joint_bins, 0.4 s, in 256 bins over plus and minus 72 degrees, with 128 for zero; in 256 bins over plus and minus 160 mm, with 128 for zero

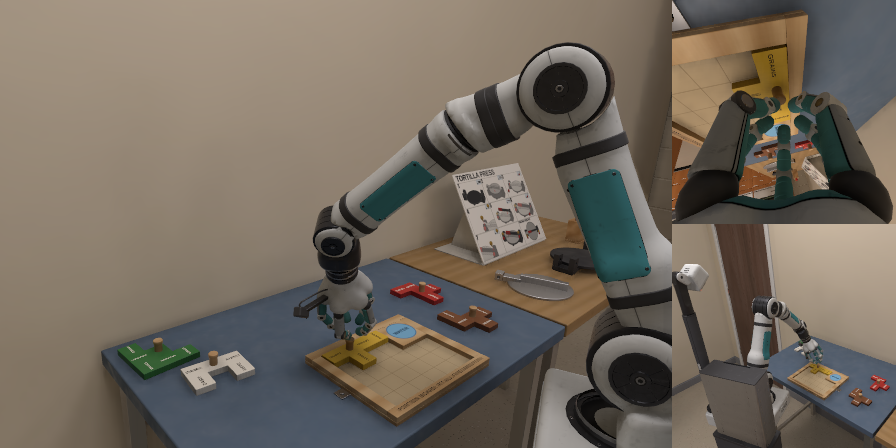R joints 5 17 116 -33 47 100, 532 -144 78, 4 -41 -91, 12 -90 41, 27, tips 0 -21 146, 20 -6 146, 13 17 147, -13 17 147, -20 -7 146. Torso joints 621. Base. Camera 177 674 561, 42 -86 -29, -90 -44 3

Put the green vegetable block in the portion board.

122 135 113 130 132 118 50 128 127 128 129 127 128 129 130 128 127 130 128 127 127 128 128 128 128 128
